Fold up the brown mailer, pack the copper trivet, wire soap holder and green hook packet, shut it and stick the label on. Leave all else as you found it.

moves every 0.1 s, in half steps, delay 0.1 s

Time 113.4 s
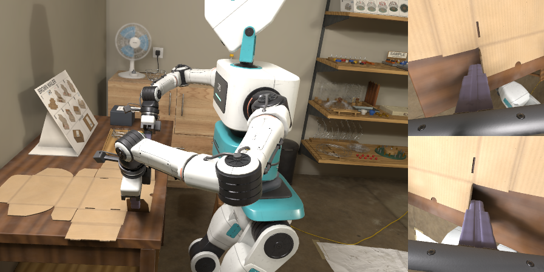C519 R460637549502588453495547588000e483571653 L464637483497588547495453588000e525573405

R504508431 L496510569
R502524434 L498524566
R503538443 L499538558
R501544453 L499544547
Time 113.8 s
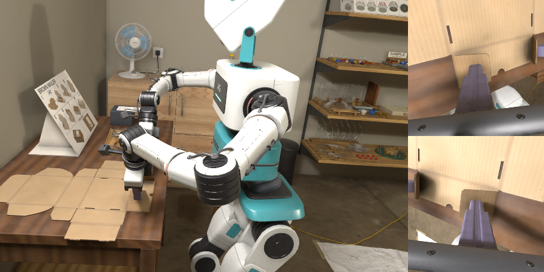C519 R461640534503589454495546588000e473574641 L463640498498588547495453588000e516576410

R500530472 L498530527
R500504494 L500506506500500500500
R498470516506500500500 L500470485494500500500
R493438538514500501500 L498438461487500499500e500456489
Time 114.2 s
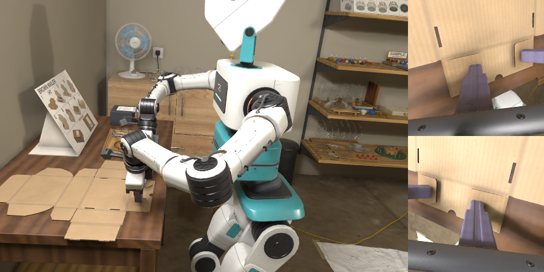C519 R461644530503589454495546589000e470578635 L463644502498589546495454589000e512579413

R484426556521500502500 L489426442478500500500
R474436565526500500500 L479436434473500498500
R465452572528500500500 L471452426473500498500
R458466578525500501500e504458512 L467466420475500499500
